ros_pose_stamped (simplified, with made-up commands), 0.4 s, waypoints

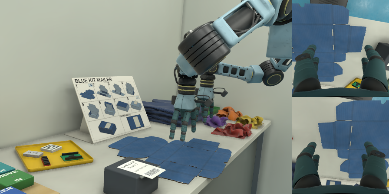R 403 -68 133, 0 0 -100, -27 96 0, 112, tips 19 -66 131, 19 66 131, -19 66 131, -19 -66 131. L 322 222 132, -1 0 -100, -27 96 0, 112, tips 19 66 131, 19 -66 131, -19 -66 131, -19 66 131. Base. Camera -199 1068 392, 63 -76 -15, -76 -64 6
right_pose: {position: {x: 0.4027, y: -0.0680, z: 0.1330}, orientation: {x: 0.135, y: -0.991, z: 0.001, w: 0.002}}
right_gripper: {position: 0.1117}
right_thumb: {thumb_x: 0.0186, thumb_y: -0.0659, thumb_z: 0.1312}
right_index: {index_x: 0.0186, index_y: 0.0657, index_z: 0.1312}
right_middle: {middle_x: -0.0186, middle_y: 0.0657, middle_z: 0.1312}
right_ring: {ring_x: -0.0186, ring_y: -0.0657, ring_z: 0.1312}
left_pose: {position: {x: 0.3221, y: 0.2215, z: 0.1321}, orientation: {x: 0.134, y: -0.991, z: 0.000, w: 0.003}}
left_gripper: {position: 0.1117}
left_thumb: {thumb_x: 0.0186, thumb_y: 0.0661, thumb_z: 0.1311}
left_index: {index_x: 0.0186, index_y: -0.0661, index_z: 0.1310}
left_middle: {middle_x: -0.0186, middle_y: -0.0661, middle_z: 0.1310}
left_ring: {ring_x: -0.0186, ring_y: 0.0661, ring_z: 0.1310}
base: {forward: 0.0000, left: 0.0000, turn_left: 0.000}

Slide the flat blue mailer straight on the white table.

right_pose: {position: {x: 0.4030, y: -0.0679, z: 0.0750}, orientation: {x: 0.135, y: -0.991, z: 0.001, w: 0.003}}
left_pose: {position: {x: 0.3220, y: 0.2219, z: 0.0735}, orientation: {x: 0.134, y: -0.991, z: 0.000, w: 0.003}}
